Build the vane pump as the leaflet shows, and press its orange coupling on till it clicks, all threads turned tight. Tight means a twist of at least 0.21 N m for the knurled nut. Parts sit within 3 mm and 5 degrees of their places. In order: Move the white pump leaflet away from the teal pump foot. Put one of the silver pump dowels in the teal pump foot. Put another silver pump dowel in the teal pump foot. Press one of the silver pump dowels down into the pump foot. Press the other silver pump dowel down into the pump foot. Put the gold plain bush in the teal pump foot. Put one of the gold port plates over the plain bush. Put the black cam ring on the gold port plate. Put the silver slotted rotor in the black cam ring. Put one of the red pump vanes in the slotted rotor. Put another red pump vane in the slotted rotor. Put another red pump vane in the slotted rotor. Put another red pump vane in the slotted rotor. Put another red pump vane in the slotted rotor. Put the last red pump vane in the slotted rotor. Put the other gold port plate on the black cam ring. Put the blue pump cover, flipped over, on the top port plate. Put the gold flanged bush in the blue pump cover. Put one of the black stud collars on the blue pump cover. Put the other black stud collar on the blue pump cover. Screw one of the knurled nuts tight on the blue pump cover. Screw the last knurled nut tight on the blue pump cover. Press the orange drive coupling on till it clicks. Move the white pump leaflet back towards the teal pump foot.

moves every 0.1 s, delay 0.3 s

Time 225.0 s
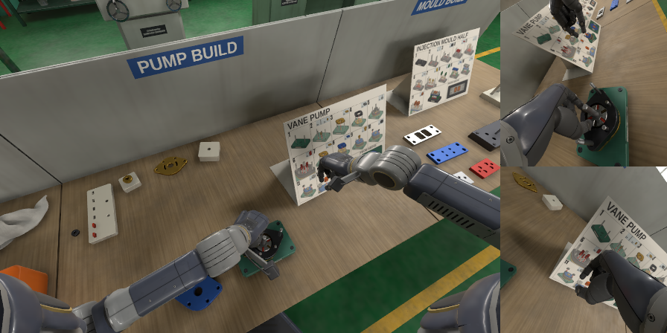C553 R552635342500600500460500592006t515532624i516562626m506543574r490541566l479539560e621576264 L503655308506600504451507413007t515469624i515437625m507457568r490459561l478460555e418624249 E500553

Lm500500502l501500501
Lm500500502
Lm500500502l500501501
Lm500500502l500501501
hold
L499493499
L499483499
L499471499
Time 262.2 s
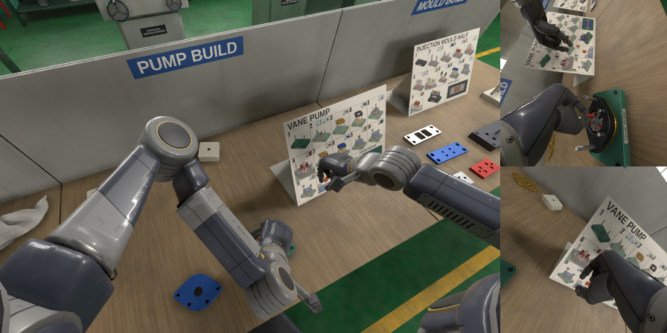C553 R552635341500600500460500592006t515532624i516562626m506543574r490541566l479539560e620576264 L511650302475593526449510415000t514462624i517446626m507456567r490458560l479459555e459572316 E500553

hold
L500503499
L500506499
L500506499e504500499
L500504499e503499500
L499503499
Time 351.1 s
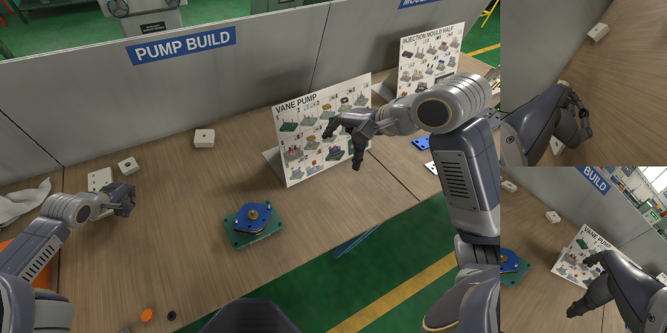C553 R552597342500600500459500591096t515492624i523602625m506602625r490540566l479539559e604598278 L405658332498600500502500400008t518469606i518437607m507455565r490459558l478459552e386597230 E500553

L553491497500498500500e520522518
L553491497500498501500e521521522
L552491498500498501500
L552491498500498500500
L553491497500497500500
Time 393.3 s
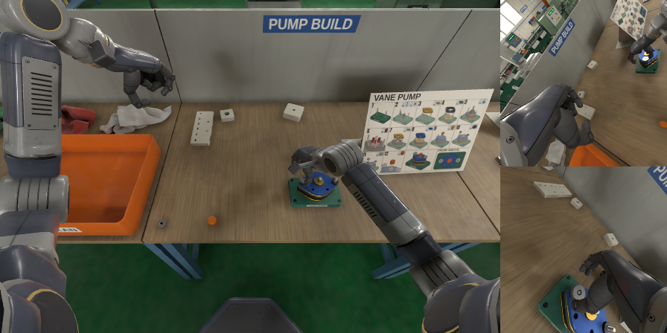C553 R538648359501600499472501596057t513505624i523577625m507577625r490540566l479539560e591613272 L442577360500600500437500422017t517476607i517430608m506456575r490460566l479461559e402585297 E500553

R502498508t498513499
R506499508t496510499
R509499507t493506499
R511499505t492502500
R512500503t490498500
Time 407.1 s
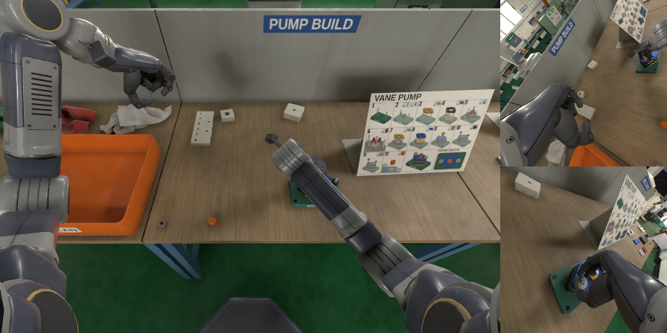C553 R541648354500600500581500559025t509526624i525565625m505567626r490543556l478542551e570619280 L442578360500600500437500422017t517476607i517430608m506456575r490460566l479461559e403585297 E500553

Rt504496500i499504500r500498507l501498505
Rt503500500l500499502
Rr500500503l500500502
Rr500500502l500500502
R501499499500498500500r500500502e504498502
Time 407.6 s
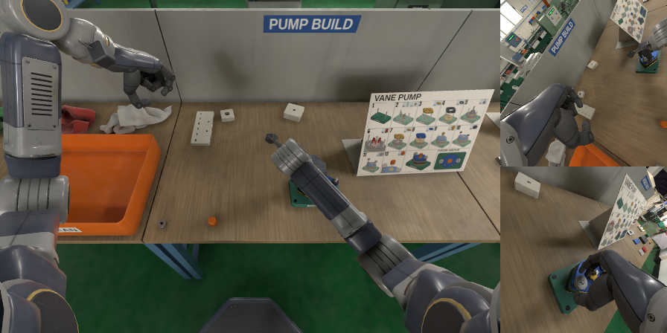C553 R541648354500600500581500559040t514519624i524573625m506574626r490541562l479539556e570619281 L442578360500600500437501422017t517476607i517430608m506456575r490460566l479461559e403585297 E500553

R501499499500490500500l501500502
R501500499500480500500r500500501
R500500498500467500500
R500500499500457500500l500500501e521505470
R501499499500453500500
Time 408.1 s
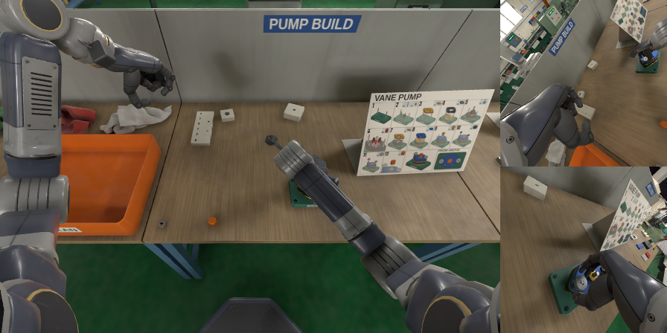C553 R541648354500600500574500567040t515519624i524574625m506574626r490540565l479539559e572619280 L442578360500600500437501422017t517476607i517430608m506456575r490460566l479461559e403585297 E500553

R501499499500452500500
R500499499500455501500e525492487
R500499499500462501500
R501500499500477500500
hold
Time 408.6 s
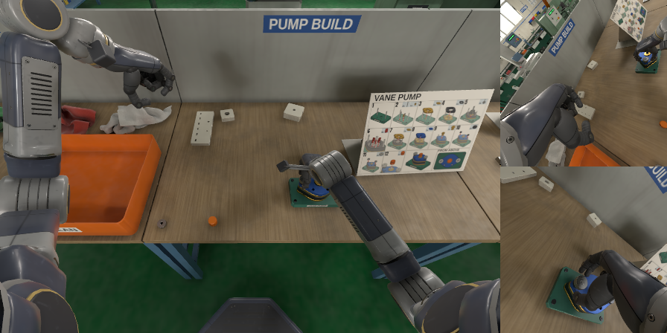C553 R541648354500600500509500600040t515519624i524574625m506574626r490540566l479539560e582621266 L442577360500600500437501422017t517476607i517430608m506456575r490460566l479461559e403585297 E500553

hold
hold
R500499499
Rt500503500i500496500m500495499
Rt500504500m500494499
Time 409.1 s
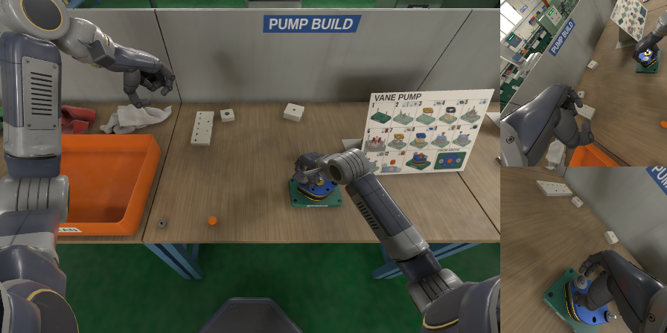C553 R541648354500600500472500596040t515519624i524574625m506574626r490540566l479539560e589617264 L442577360500600500437500422017t517476607i517430608m506456575r490460566l479461559e403585297 E500553

R501500499501499500500i500495500m500495500
Rt500503500i500495500m500496500
Rt500503500i500495500m500496500
Ri500495500m500495500
R500499499t500503500i500498500m500495500
Rt500503501i500501500m501500500
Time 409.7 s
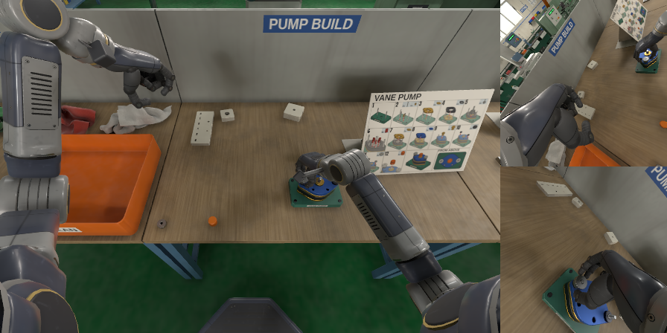C553 R541648354500600501472499596030t515523624i524568625m506568625r490540566l479539560e589617264 L442577360500600500437500422017t517476607i517430608m506456575r490460566l479461559e403585297 E500553

Rt500506499i499496499m500497499
Rt502521493i498488496m499490495r500500498l500500498
R500500499500502500500t503527490i498484495m499485494r500500497l501500497
R500499499500510500500t503526490m500486494
R500499499500519500500t503528490i498484495m500485494r500500497l501501497e489505502
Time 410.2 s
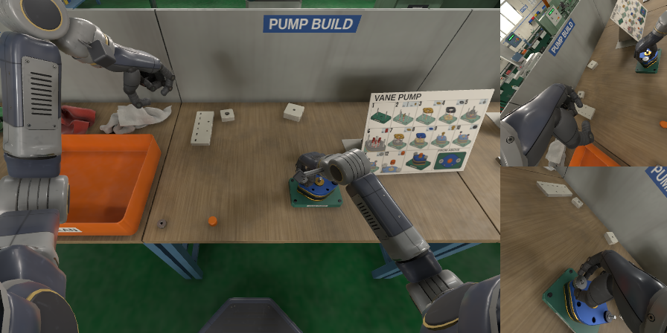C553 R541648354500600501472500596025t515526625i524566626m506565626r490540566l479539560e589617264 L442577360500600500437500422017t517476607i517430608m506456575r490460566l479461559e403585297 E500553

R500499499500524500500t505531487i497483494m499483492r500500497
R501499499500524500500t507535485i496482493m499481491r500500497l500500498
R501499499500524500500t510537483i496482493m499479490r500500497l500500498
R502499499500525500500t513537483l500500498
R501499498500525500500t515537483r500501497l500501498e491500515
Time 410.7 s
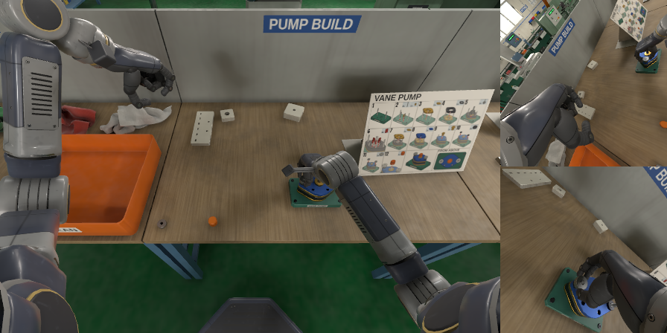C553 R541649354500600500500500600020t510528623i525562625m506564625r490540561l479540555e584620264 L442578360500600500437500422017t517476607i517430608m506456575r490460566l479461559e403585297 E500553

R501499498500522500500t517537483m495478489l500501498
R501499498500514500500t519536483m494476488
Rt520536483r499501499l500501499
hold
Rt521536483i494481492m498481490r499501499
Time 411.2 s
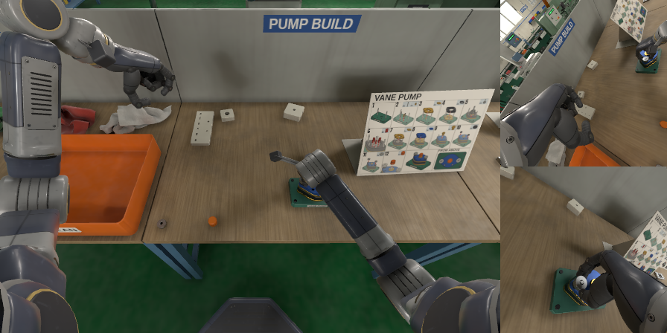C553 R542648354500600501539500592018t506529623i526561625m511564625r491541557l479541552e578621269 L442578360500600500437500422017t517476607i517430608m506456575r490460566l479461559e403585297 E500553

Rt517528489i495485495m499485493
Rt505510498i498494499m501497499
Rt498499500i501499500m502505502r500499500
Rt497498500i501500499m501507502
Rt498497500i501501499m501506501
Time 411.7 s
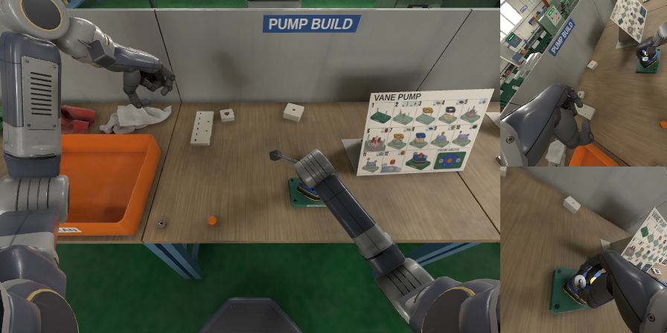C553 R542649354500600500543500590016t509530623i525564626m504557623r490542556l478542551e577621270 L442577360500600500437500422017t517476607i517430608m506456575r490460566l479461559e402585297 E500553

Rt500496499i501502499m501505500
Rt505489501i500511500m501513500r500500504l501498503
Rt507489501i498512500m501513500r500499504l501497503
Rt507493501i498508500m500508500r500499507l500499505
Ri498503500l500499503
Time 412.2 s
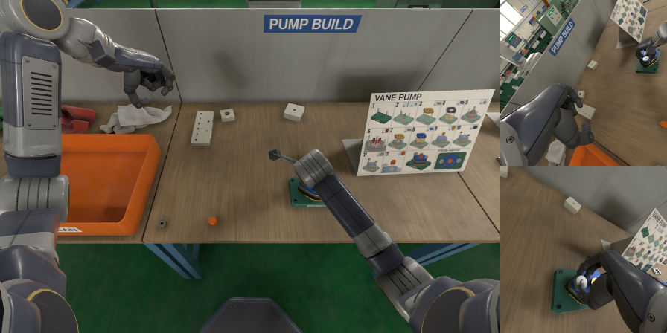C553 R541648354500600500543500590025t506526623i526566625m506566625r490541556l478542551e577621270 L442578360500600500437500422017t517476607i517430608m506456575r490460566l479461559e403585297 E500553

Rr500500504
Rt501500500l500500502
Rr500500502l501500502
hold
Rl500500502
Rl500500501
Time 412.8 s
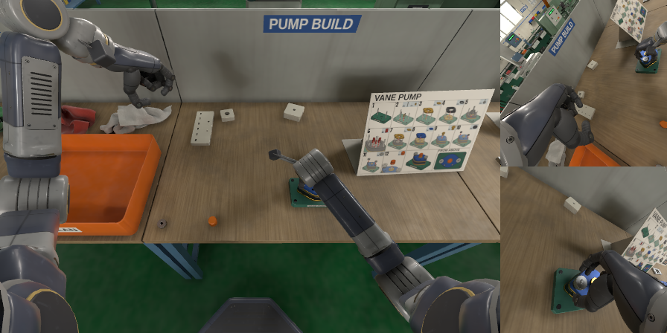C553 R541648354500600500543500590047t514516624i524577625m506578625r490540565l478539558e577621270 L442577360500600500437500422017t517476607i517430608m506456575r490460566l479461559e403585297 E500553

hold
Rt501504501i500496500m500496500
Ri500495500m500495500
Rt501504500i500495500m500495500
R500500499499500500500t500505500i500495500m500495500
Ri500496500m500495500
Rt500504500i500496500m500495500
Rt500504500i500496500m500495500
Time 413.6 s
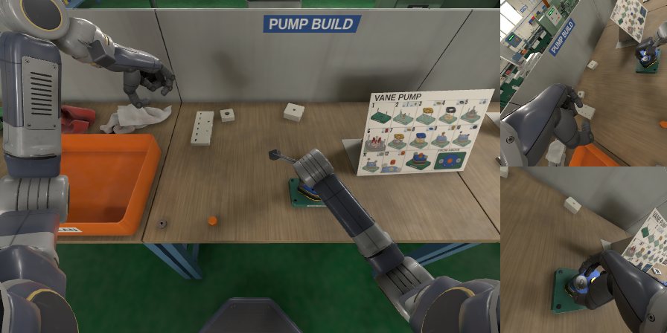C553 R541648354500600500543500590040t515519625i524573625m506574625r490540566l479539559e577621270 L442577360500600500437501422017t517476607i517430608m506456575r490460566l479461559e403585297 E500553

Rt500505500i500496500m500495500
Rt500505500i500496500m500495500
Rt500502500i500499500m500499500
R500499499500502500500t502521493i498491497m500490495r500501498l500500499
R500499499501512500500t505540482i497481493m499481490r500500497l501500497
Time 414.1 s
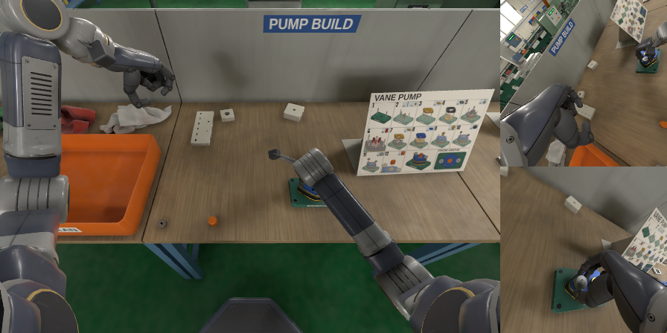C553 R541648354500600499543501590026t515526625i524566625m506566626r490540566l479539559e577621271 L442577360500600500437500422017t517476607i517430608m506456575r490460566l479461559e403585297 E500553

R501499499501522500500t507550471i496474489m498475486r500500497
R501499499500527500500r500500497l501501497
R501499499500528500500t511549471i497474489m497473486r500500497
R501499499500527499500t515550471r500500497l500500498e488491524
R501499498500525500500t518549471m495471485r500500497l500500498
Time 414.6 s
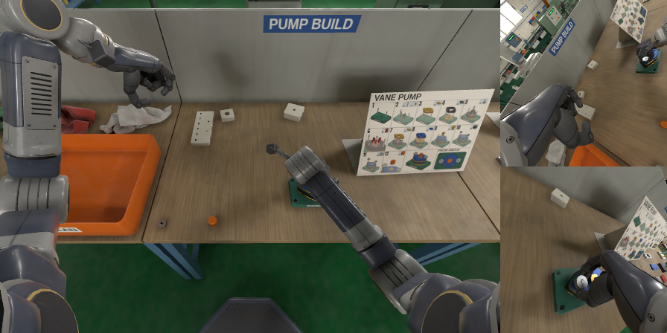C553 R541648354500600500558500581021t512529624i522564625m508565625r490540563l479539557e574620274 L442577360500600500437500422017t517476607i517430608m506456575r490460566l479461559e403585297 E500553

R500498499500516500500
Rt521547471m498474485r500501497l500501498
hold
Rt523546471m498473485l500501498
R500499499t524545471i491475488m499476486r500501499l500501499
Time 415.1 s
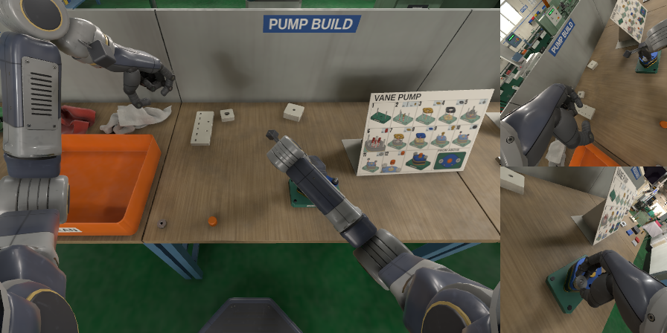C553 R541649354501600500588499548015t504532622i528560624m507563625r490540559l479540553e568617283 L442578360500600500437500422017t517476607i517430608m506456575r490460566l479461559e403585297 E500553

hold
Rt524545471i491472486m500478487r500502499
Rm499481489
hold
Ri494469484m500483490
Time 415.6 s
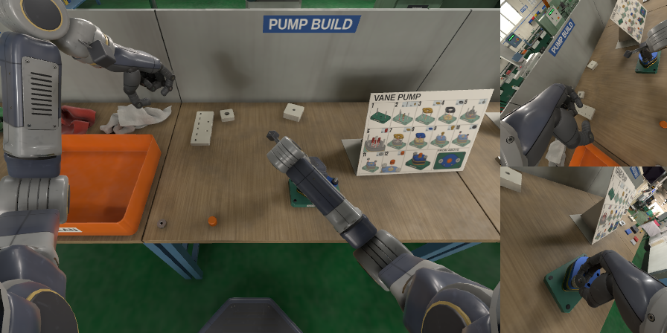C553 R542649353501600500588499547013t508534622i524565625m506558623r490542557l478541551e568618283 L442577360500600500437501422017t517476607i517430608m506456575r490460566l479461559e402585297 E500553

hold
Ri494467483m500487492
Rt515531485i495477491m501497498
R498498506t504507498i499494499m500501501
R497498507t499499500i501500500m500503501
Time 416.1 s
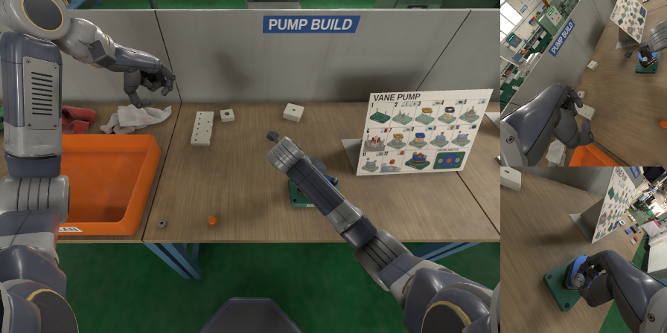C553 R542649353501600499588500547008t510535622i526566626m504549619r490543556l478541551e568618284 L442577360500600500437501422017t517476607i517430608m506456575r490460566l479461559e402585298 E500553

Rt500498500i500502500m500504501
Rt501497499i500503499m500506501
Rt501494500i499504499m500510502r500500501l500500501
Rt504484502i499512500m500525505r500500503
R499497507t504486502i498511500m500531506r500499503l501498505
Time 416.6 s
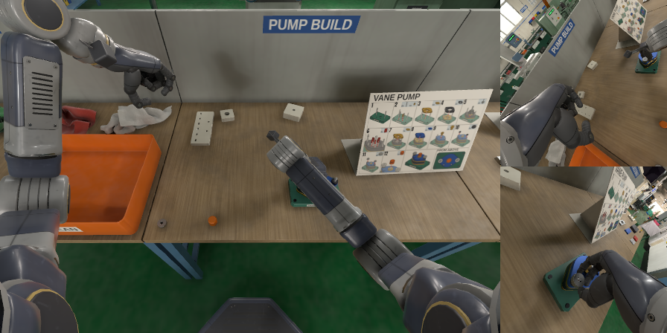C553 R542649353501600499588500547013t509532622i526568626m504551619r490543556l478541551e567618284 L442577360500600500437501422017t517476607i517430608m506456575r490460566l479461559e402585298 E500553

Rt503492502i498505500m501532505r500498506l500499503
Rt502498501i499499500m502509501r499499504
Rm502496500r499500504l501498503
Ri500498500r500500502l501498503
Rr500500502
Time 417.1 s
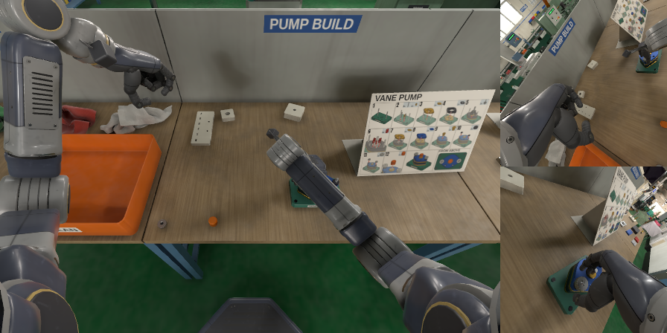C553 R542649354501600500588500547051t514516624i524580625m505585625r490541561l478540555e568617284 L442578360500600500437500422017t517476607i517430608m506456575r490460566l479461559e403585297 E500553

Rm500498500r500500502l500500501
Rl500501501
Rr500499501
Rl500501501
R500499498500498500500t501501500i500499500m500499500
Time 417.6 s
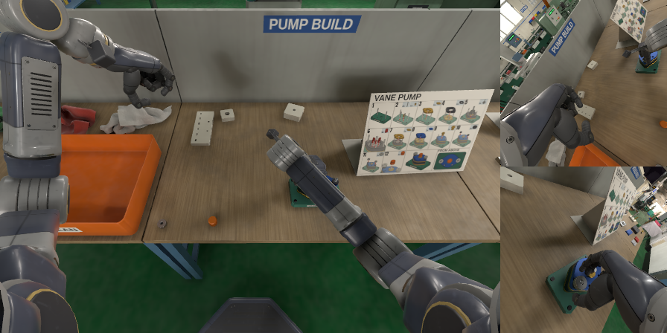C553 R541648354500600500588500547046t515516625i524577625m506578625r490541565l479538558e568617284 L442578360500600500437501422017t517476607i517430608m506456575r490460566l479461559e403585297 E500553

R500499498500491500500t501516497i499492499m500493499r500500499l500500499
R500500499500482501500t500503500i500497500m500497500r501500500l501500500
R501500499500473501500t501517496i499491498m500492498r500500499l501500499
R501500498501467500500t500494501i500502501m500501501r500500501l500500501e517507475
R501499499501465500500i500503501l500500501
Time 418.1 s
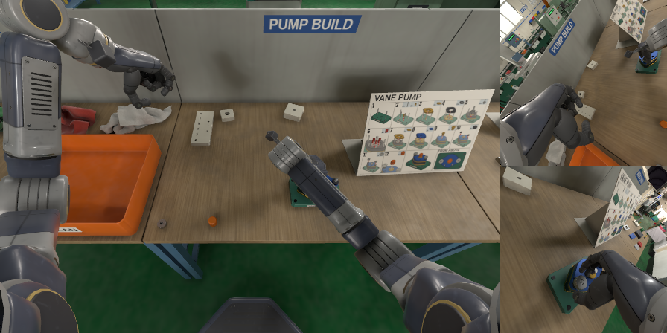C553 R541648354501600500585500553039t515521624i524575625m506575625r490540566l478539559e569618283 L442578360500600500437501422017t517476607i517430608m506456575r490460566l479461559e403585297 E500553

R501499499500465501500t499491501
R500500499500467501500t500497500
R501499499501473500500e513499485
R501499499501485500500t500501500
hold
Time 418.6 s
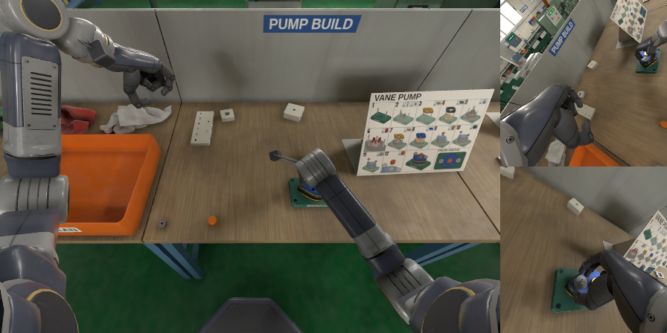C553 R541648354499600500534501594040t515519624i523574626m506573625r490540566l479539560e577621270 L442577360500600500437501422017t517476607i517430608m506456575r490460566l479461559e403585297 E500553

hold
R500500499499501499500t500501500i500497500m500498500
Rt500505500i500494500m500495500
R500500499i500494500m500495500
R500500499500500500500t500504500i500494500m500494500
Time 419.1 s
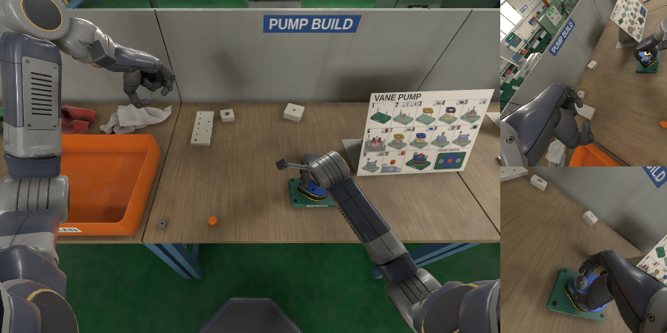C553 R541648354499600500516500599039t515520624i523574626m506573626r490540566l479539560e580621265 L442578360500600500437500422017t517476607i517430608m506456575r490460566l479461559e403585297 E500553

Rt500504500i500494500m500494500
Rt500504500i500494500m500494500
Rt500504500i500499499m500500499
Rt500509498i499494498m500495498r500500499l500500499
Rt501519495i499489497m499490496r500500497l500500497
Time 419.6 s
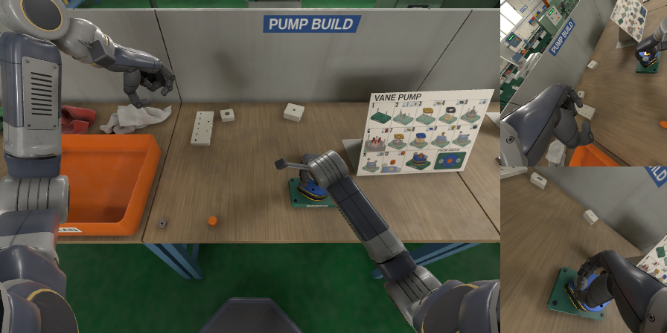C553 R541649354500600500516500599025t515525624i524565626m506566626r490540566l479539560e580621266 L442578360500600500437500422017t517476607i517430608m506456575r490460566l479461559e403585297 E500553

R501499498500502500500t502526491i498485495m499486494l501500497
R501499499500510500500r500500497
R500499499500519500500t502526491i497484495m500486495r500500497l501501498
R501499499500523500500m500486495r500500497l500500498
R501499498500524500500t506526490r500500497l500500498
R502499498500524499500t508526491m499485494r500500497l500500498
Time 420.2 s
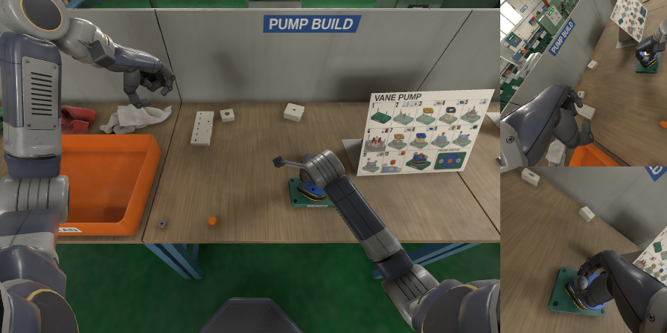C553 R541649354500600499526501597021t514528624i524563625m506564625r490540563l479539556e579621267 L442578360500600500437500422017t517476607i517430608m506456575r490460566l479461559e403585297 E500553

R502499498500524499500e492494521
R502499498500525500500t512526491m499484493r500501497l500501498
R502499497500524500500t515526491i497487495m499483493
R502499497499515500500
R502499497499506500500t517526490r499501499l500501499
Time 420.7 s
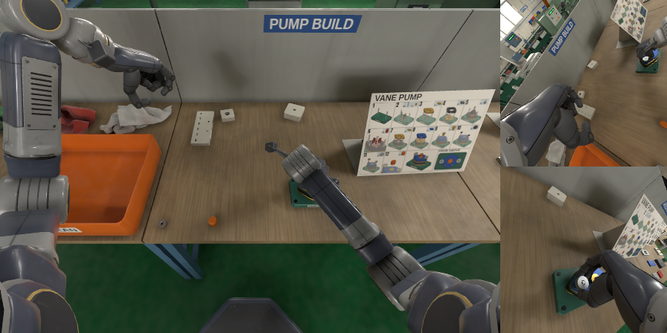C553 R541649354500600500562500579020t507529623i525561625m506566626r490540559l479540553e574620275 L443578359500600500437500422017t517476607i517430608m506456575r490460566l479461559e403585297 E500553

Rt518527490m499482492
hold
Rt519527490i496487495r500502499
R501499499500500500500
Rt520527490
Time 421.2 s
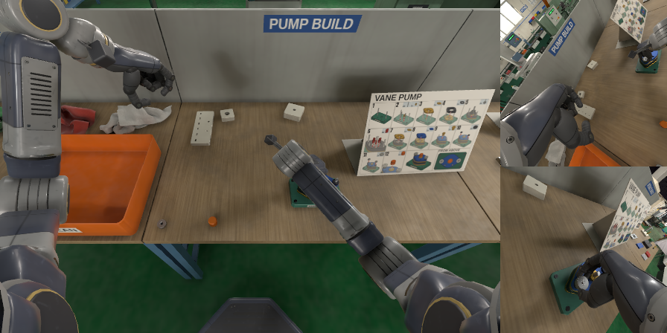C553 R541649354500600500577500563020t507529623i525561625m507566626r490541557l478541551e570619279 L442578359500600500437500422017t517476607i517430608m506456575r490460566l479461559e403585297 E500553

hold
Rt504523491m498482492
R500499495t489512495i498490496m499487494
Rt489502500
hold
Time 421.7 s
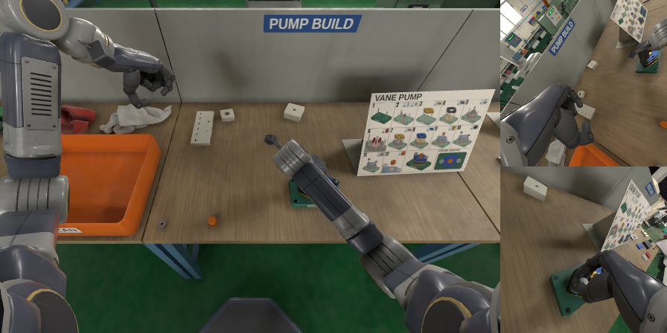C553 R541649355500600501577499564006t530540620i523558624m507563625r490543556l478542551e571619279 L442578359500600500437500422017t517476607i517430608m506456575r490460566l479461559e403585296 E500553

Rt493504500i499490497m499487495
R500498492499500500500t492495503i500497499m499493497r500499502l500500501
Rt490479506i500510501m500506500r500499504l500499503
R500499492498500500500t488467507i501520501m501515500r500497507l501498507
Rt487465507i501518501m501516500r500498507
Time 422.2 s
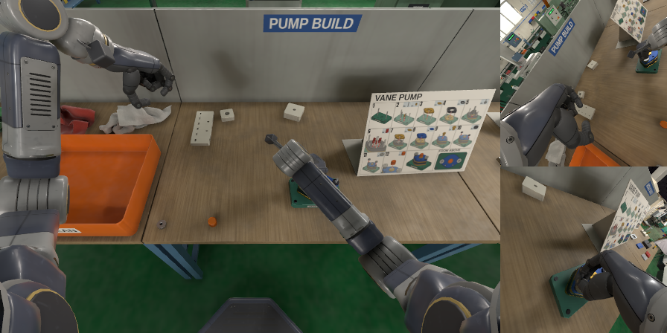C554 R541649355500600501578499563000t529550617i523556624m506561625r490543556l478542551e570619279 L442578359500600500437500422017t517476607i517430608m506456575r490460566l479461559e403585296 E500553

Rt486464505i500511500m500510500r500499505
Rt484476501l500500502
Rt495497500r500500502
Rt500506500r500500501
hold
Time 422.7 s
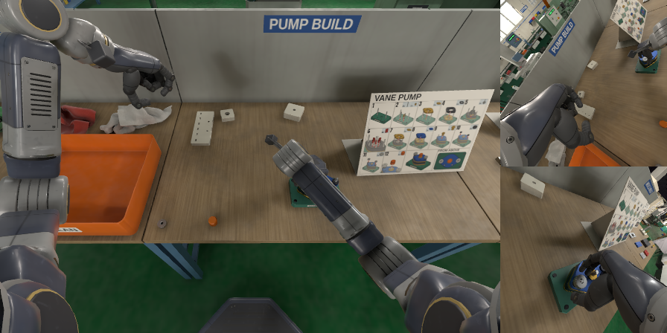C553 R541648353500600499578500562046t518516624i524576625m507577625r490540564l479539558e571619280 L442577359501600500437501422017t517476607i517430608m506456575r490460566l479461559e403585297 E500553

Rt502504500
hold
hold
hold
hold
